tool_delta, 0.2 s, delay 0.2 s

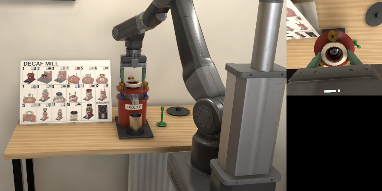R -33 445 1528, 0 100 0, 99 0 17, 83. Base. Camera 652, 1 32 95, 100 -3 0

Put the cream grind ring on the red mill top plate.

R500500511500500500490 B500500500
